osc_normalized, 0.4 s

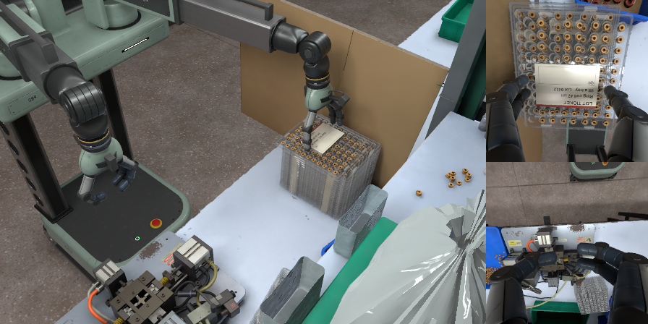R 592 -282 272, 0 0 -100, 0 100 0, 26, tips 0 -22 129, 12 21 131, -12 21 130. L 781 253 195, 21 1 -98, -1 -100 -2, 115, tips 0 67 146, 12 -65 147, -12 -65 147. Camera 1249 -600 1034, -47 53 -71, 75 66 -1

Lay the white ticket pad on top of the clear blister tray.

[0.000, 0.000, 0.000, 0.000, 0.000, 0.000, 0.57, 0.000, 0.000, 0.000, 0.000, 0.000, 0.000, 0.000, 0.000, 0.000, -0.066, -0.036, 0.284, 0.000, 0.000, 0.000, -1.00, 0.000, 0.060, -0.013, 0.000, -0.062, -0.012, 0.000, -0.062, -0.013]
